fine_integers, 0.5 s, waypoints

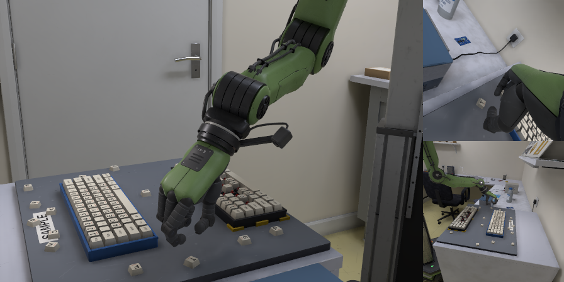R 494 -315 46, -1 -14 -99, 98 -19 2, 14, tips 17 27 106, 17 68 108, 7 43 74, -10 41 66. Base. Camera 1012 -25 364, -86 -42 -28, -44 90 1
49393,-31550,4607,23431,19269,-1447,1371,1716,2670,10613,1732,6756,10791,651,4328,7398,-964,4057,6576,0,0,0

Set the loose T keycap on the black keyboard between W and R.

50130,-31101,1269,23559,19387,-1395,1377,1778,2591,10641,1694,6825,10833,578,4370,7371,-966,4059,6526,4,0,-3
